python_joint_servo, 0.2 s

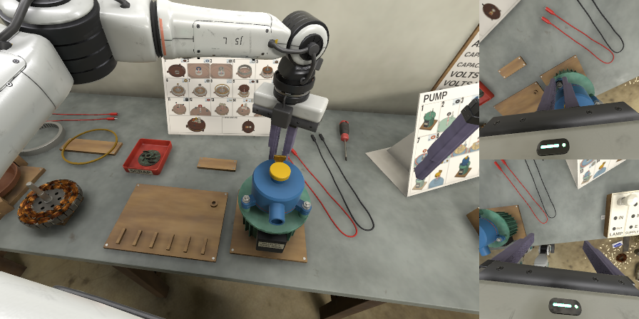R joints 102 57 -83 103 -80 105 -126, 441 -287 278, 0 0 -100, -11 -99 0, 128. L joints 102 10 -103 75 -76 83 49, 507 22 185, 0 0 -100, -24 -97 0, 18. Torso joints 373. Base. Head 15 48. Camera 146 21 560, 65 17 -74, 26 -97 0
right.servo_j([1.772, 0.988, -1.446, 1.794, -1.391, 1.827, -2.191])
right.gripper.move(0.128)
left.servo_j([1.772, 0.183, -1.789, 1.313, -1.331, 1.448, 0.854])
left.gripper.move(0.018)
torso.move(0.373)
base.move(0.000, 0.000, 0.000)
head.move(0.264, 0.836)

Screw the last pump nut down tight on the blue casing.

left.servo_j([1.791, 0.191, -1.815, 1.321, -1.310, 1.432, 1.321])
head.move(0.266, 0.835)
